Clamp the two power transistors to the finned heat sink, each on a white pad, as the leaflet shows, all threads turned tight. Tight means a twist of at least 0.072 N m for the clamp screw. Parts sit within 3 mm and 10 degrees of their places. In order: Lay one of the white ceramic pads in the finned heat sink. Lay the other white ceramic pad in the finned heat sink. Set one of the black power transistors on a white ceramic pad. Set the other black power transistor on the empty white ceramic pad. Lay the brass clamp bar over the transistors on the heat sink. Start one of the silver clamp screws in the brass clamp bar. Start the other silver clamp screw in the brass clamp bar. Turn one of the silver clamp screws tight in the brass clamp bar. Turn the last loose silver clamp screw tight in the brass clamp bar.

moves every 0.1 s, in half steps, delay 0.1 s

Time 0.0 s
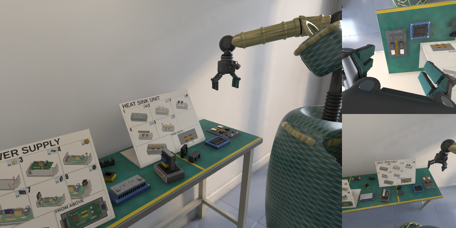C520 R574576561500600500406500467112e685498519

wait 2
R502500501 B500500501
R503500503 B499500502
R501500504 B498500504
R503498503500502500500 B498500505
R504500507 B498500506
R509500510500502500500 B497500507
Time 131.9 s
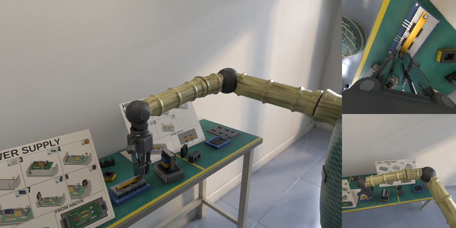C520 R472625440500600500417500555015e565555516

R494500501500452500500e495510497
R492498502500426500500e496518499
R490500501500408500500e495516497
R489500499500402500500e495512495
R489500497500402500500e492510492
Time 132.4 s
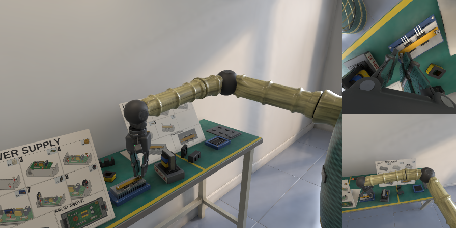C520 R470625441500600500400500497015e564559515

R489500497502402500500e494510493
R490500494502400500500e491510490
R492500492500400500500e494510493
R493500489500398500500e494510493
R495500489500398500500e494510493
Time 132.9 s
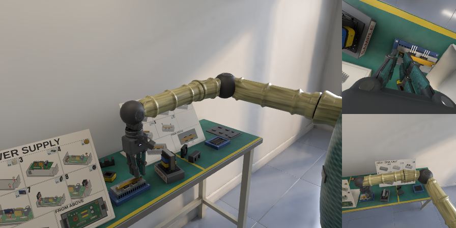C520 R468625439500600500435500424015e563561513

R499500488500396500500e497510497
R499498488500394500500e494506493
R501498489500396500500e497506497
R503500489500396500500e495508495
R508502490502396500500e498510499
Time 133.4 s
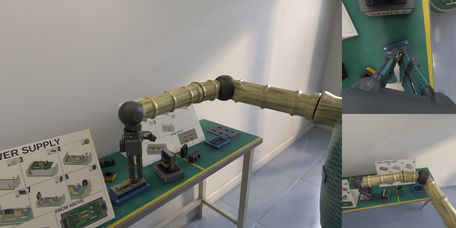C520 R467624436500600500536500407015e561564511

R508500490500396500500e498508499
R508500492500396500500e500506502
R509500496500396500500e503506505
R512498497500396500500e504508507
R512498499500396500500e504508507
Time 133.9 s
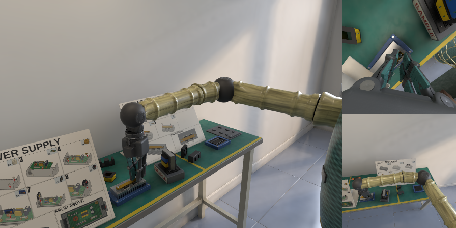C520 R469625434500600500595500469015e561565512

R511500501500396500500e506502509
R511502503500398500500e504504507
R510500506502396500500e506504509
R508500508502396500500e506504509
R506500509500396500500e507510511
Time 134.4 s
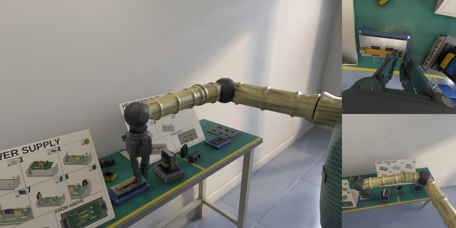C520 R472625435500600500579500561015e563566514

R504498509500398498500e506504509
R504500509500400498500e503502505
R502500508500406500500e503504505
R500500506500422500500e500506502
R499500504500442500500
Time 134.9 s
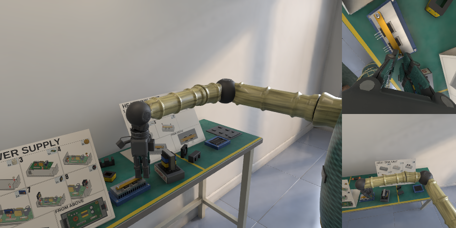C520 R473625437500600500497500600015e564568516

R499498502500470500500
hold
R500500500
hold
hold
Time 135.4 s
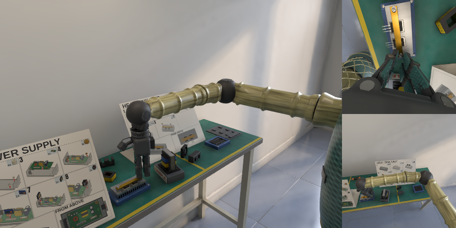C520 R473625438500600500471500596015e565568517

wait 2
R500502500
R500504500
R500504500
hold
R502502500
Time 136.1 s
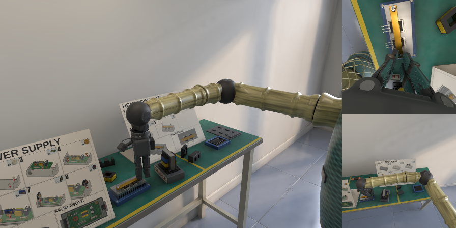C520 R473625438500600500471500596015e565568517

R502504500
R500504500
R500504498e498510499
R500500500
R500500500e502492501
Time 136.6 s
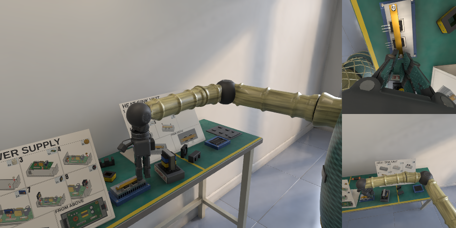C520 R473626438500600500471500596015e565569517

Re500490498
hold
hold
hold
R500498498
R500498498500504500485
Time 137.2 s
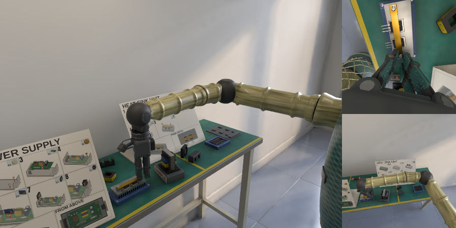C520 R473626438500600500471500596015e565568517

R501498498500524500500
R501498496500548500500e497498497
R500498492500572500500e494500493
R499498490500590500500e497496495
R498498490500598500500e494494491
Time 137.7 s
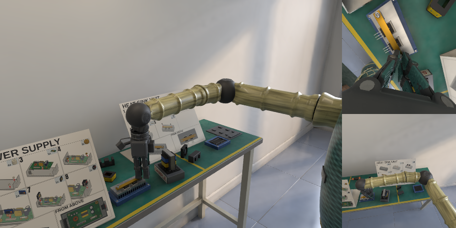C520 R473626437500600500513500599008e564567516

R498498490500600500500e494494491
R496498493500600502500e497496495
R494498493500602502500e496490493
R493498496500604500500e496492493
R491498498500606500500e494496491
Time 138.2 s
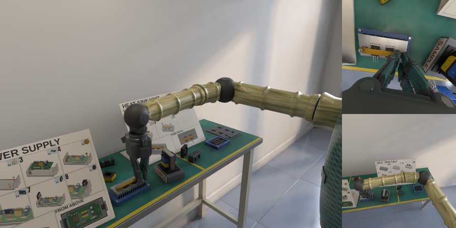C520 R471626434500600500588500548008e563566514

R492498500500606500500e496490493
R492498502500604500500e496488493
R493498504500604500500e497494495
R493498506500606500500e497490495
R496498507502606500500e499488496
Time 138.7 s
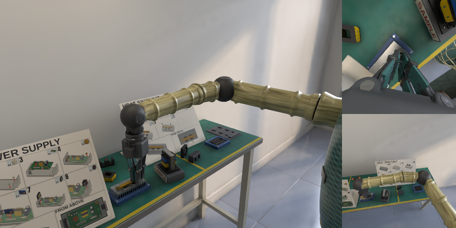C520 R468626435500600499583500445008e561564512

R498498509502604500500e500492498
R499500511500604500500e500492500
R501500512500606498500e500492500
R503500512500606498500e505490505
R505500511500604500500e506492507
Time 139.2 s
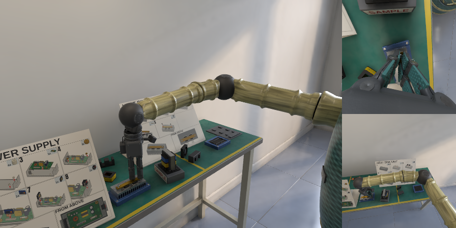C520 R467626437500600499500499400008e562561512

R507500511502604500500e505490505
R509500510501604498500e505490505
R510500508500602498500e505486505
R512500507500600500500e508486508
R512500505500598500500e505486505
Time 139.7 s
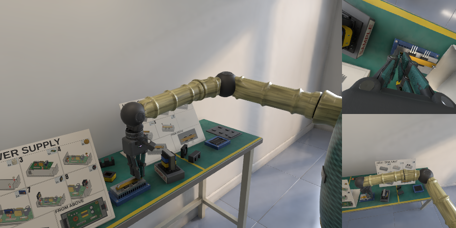C520 R468626440499600500417499444008e564558514

R513500503500598498500e505488505
R513500501500600498500e505486503
R512500499500600498500e504482501
R512498497500594498500e504484501
R509498496500580500500e502488500
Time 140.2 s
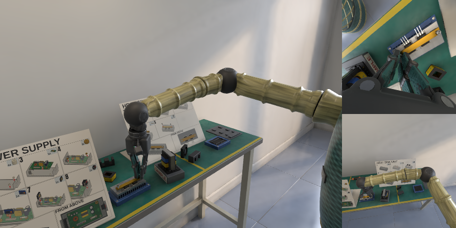C520 R471626440500600500405500532008e565554515

R507498496500560500500e502494501
R503498497500532500500e500498500
hold
hold
hold
hold
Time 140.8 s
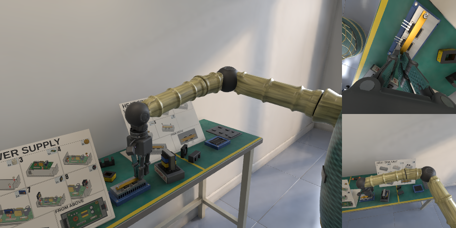C520 R472626440500600500418500557008e565554515

hold
R501498498
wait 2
R500498500500476498510
R496498501500450498507
R492498502500426500500e498512500
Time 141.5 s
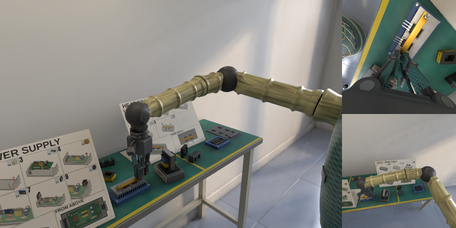C520 R472626440500600500414500551013e565553514

R490498502500408500500e499520502
R490500501500400500500e496520499
R489498499500400500500e495516497
R491500496500400500500e492514494
R492500494500400500500e495512495
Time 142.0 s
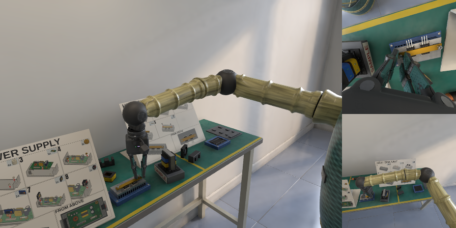C520 R469625440500600500404500471015e564557514

R494500491500398500500e492510492
R494498491502398500500e494512493
R496500491502398500500e494510493
R498500490500396500500e495512495
R499500488500394500500e497510497
